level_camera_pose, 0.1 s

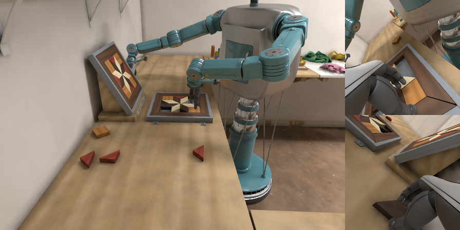R -255 496 1349, 0 100 -1, -12 -1 -99, 38, tips 15 19 125, 21 72 125, 4 72 126. L 104 449 969, -1 100 -1, 4 -1 -100, 50, tips 15 -15 125, 21 -80 126, 4 -81 125. Base. Camera 519, 0 47 88, 100 0 0
R436624587500600499488499401038t500500500i500500500m500500500 L526612492499600499504499400050t500500500i500500500m500500500 B500500500

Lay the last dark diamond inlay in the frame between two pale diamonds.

R436624587500600499488499401021t501513497i499493498m500497498 L526612482500600499523499403049t500501500i500502500m500501500
